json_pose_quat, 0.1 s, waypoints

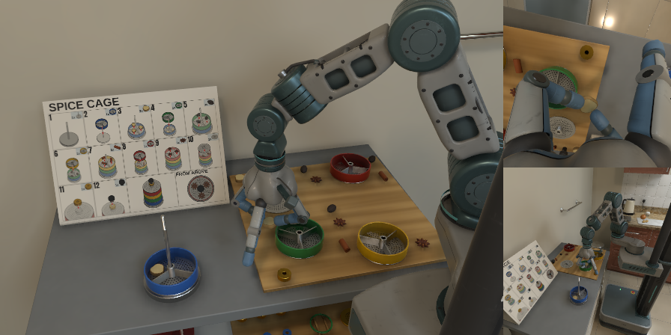R 396 273 95, 0 -1 -100, 57 82 -1, 20, tips 0 -19 128, 116 0 145, 0 20 128, -116 0 145. Base. Camera -318 449 744, 81 -16 -56, -20 -98 -1
{"arm": {"position": [0.396, 0.273, 0.095], "rotation": [0.000, 0.297, 0.955, -0.004], "gripper": 0.020, "thumb": [0.000, -0.019, 0.128], "index": [0.116, 0.000, 0.145], "middle": [0.000, 0.020, 0.128], "ring": [-0.116, 0.000, 0.145]}, "base": [0.000, 0.000, 0.000]}

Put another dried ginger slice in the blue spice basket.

{"arm": {"position": [0.397, 0.348, 0.094], "rotation": [-0.003, 0.268, 0.963, 0.000], "gripper": 0.017, "thumb": [0.000, -0.018, 0.127], "middle": [0.000, 0.018, 0.127]}, "base": [0.000, 0.000, 0.001]}
